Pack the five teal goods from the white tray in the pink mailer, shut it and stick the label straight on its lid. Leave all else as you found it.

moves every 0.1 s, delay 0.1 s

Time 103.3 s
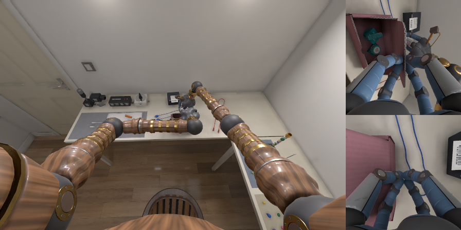C553 R520718426466594496562526574008t500487677i511500679m501515677r489500678e572629330 L525679389496562578427444540010t500515679i513500680m500486679r485500680e424638332

Lt500489494i485501491m499517491r516499491
Li486501492
Lr514499492
hold
Lr514498492
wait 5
L500504494508499500500
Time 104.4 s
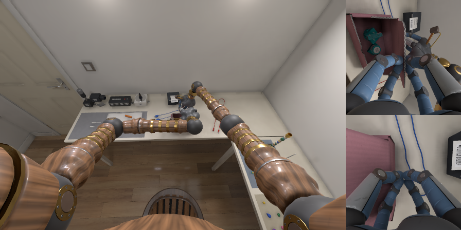C553 R520718426466594496562526574008t500487677i511500679m501515677r489500678e572629330 L525679389496562578427444540005t500513679i513500678m501488679r487501679e424638332

L500508490516499501500
L500511488519500501500
L500512489519500501500
L500513490519500501500
Rr502498499 L500515492519500501500t500489494i486502492m497515491r514497492
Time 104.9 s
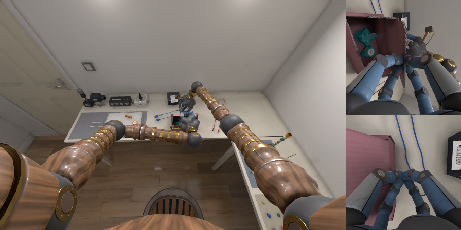C553 R520718426466594496562526574008t500487677i511500679m501515677r489500678e572629330 L525682385495541591428436525006t500514679i512500678m501488679r487501679e426641329

L500516495519500501500
Rr502498499 L500518497519500501500e516513489
L500520499518500501500e514520481
L500521500516500501500t500492495i490501494m498511494r510497494e512523477
Rm499498499 L499520503513500501500t500497499i497500499m500503499r503499499e510522477
